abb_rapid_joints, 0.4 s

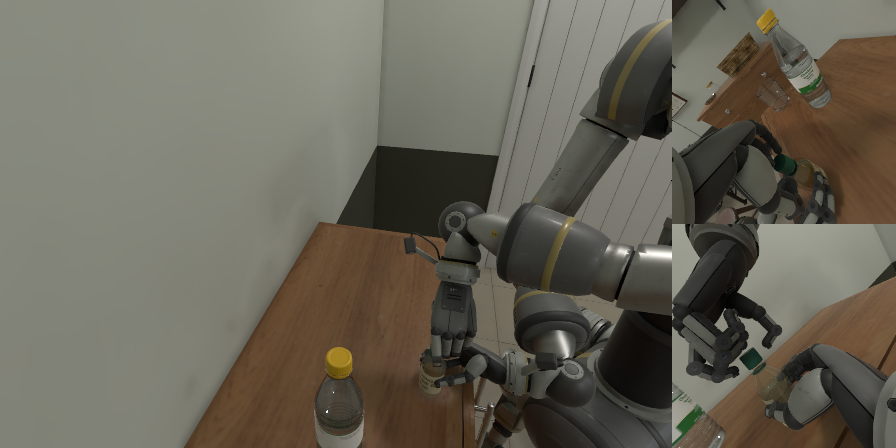R joints 30 9 -58 77 122 98 1, 584 -124 45, 97 -18 -18, -18 -98 4, 29, tips 13 17 104, 18 59 106, 4 59 105, -10 59 102, -23 53 92. L joints 74 -12 -86 61 31 -103 115, 584 -124 93, 0 0 -100, -71 -71 0, 22, tips 14 -15 91, 13 -64 91, 5 -37 60, -8 -34 53, -18 -33 48. Torso joints 259. Camera 922 158 581, -42 -74 -52, -87 49 -1
T_ROB_R: MoveAbsJ [30.5,9.4,-57.8,76.8,121.6,98.2,1.3], vmax, fine, tool0;
T_ROB_R: g_MoveTo 29.4;
T_ROB_R: Set_thumb [13.3,17.3,104.4];
T_ROB_R: Set_index [17.8,59.2,105.7];
T_ROB_R: Set_middle [4.0,59.4,105.2];
T_ROB_R: Set_ring [-9.8,58.6,101.8];
T_ROB_R: Set_little [-23.0,52.8,91.8];
T_ROB_L: MoveAbsJ [74.4,-11.5,-86.0,60.7,31.4,-102.5,114.7], vmax, fine, tool0;
T_ROB_L: g_MoveTo 22.2;
T_ROB_L: Set_thumb [13.7,-15.4,90.7];
T_ROB_L: Set_index [13.4,-63.7,91.2];
T_ROB_L: Set_middle [5.5,-36.7,59.6];
T_ROB_L: Set_ring [-8.2,-33.7,53.3];
T_ROB_L: Set_little [-18.5,-32.8,47.8];
Set_torso [258.9];

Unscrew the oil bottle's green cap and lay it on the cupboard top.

T_ROB_R: MoveAbsJ [30.3,9.5,-57.7,76.2,121.9,97.9,1.8], vmax, fine, tool0;
T_ROB_R: g_MoveTo 14.8;
T_ROB_R: Set_thumb [16.5,68.4,73.4];
T_ROB_R: Set_index [17.0,26.6,89.7];
T_ROB_R: Set_middle [3.9,41.9,97.3];
T_ROB_R: Set_ring [-9.4,51.7,99.6];
T_ROB_R: Set_little [-23.0,52.5,91.8];
T_ROB_L: MoveAbsJ [76.7,-2.3,-90.9,75.3,31.6,-89.7,98.7], vmax, fine, tool0;
T_ROB_L: g_MoveTo 21.8;
T_ROB_L: Set_thumb [14.0,-15.3,90.7];
T_ROB_L: Set_index [13.1,-63.3,91.2];
T_ROB_L: Set_middle [5.5,-36.7,61.7];
T_ROB_L: Set_ring [-8.3,-33.9,54.4];
T_ROB_L: Set_little [-18.4,-32.8,49.0];
